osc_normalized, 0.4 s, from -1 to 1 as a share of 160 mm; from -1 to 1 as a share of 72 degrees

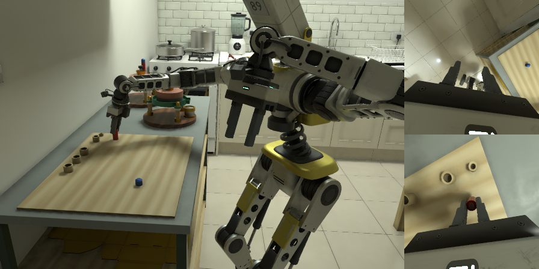R 497 -505 52, 19 -17 -97, -67 -74 -1, 20. L 397 281 294, 30 6 -95, 21 -98 0, 50. Base. Camera 797 861 575, -43 -82 -37, -89 46 2

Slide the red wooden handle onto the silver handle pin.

[-0.181, -0.189, 0.339, -0.001, -0.001, -0.048, 1.00, 0.000, 0.000, 0.000, 0.000, 0.000, 0.000, 0.09, 0.000, 0.000, 0.000]
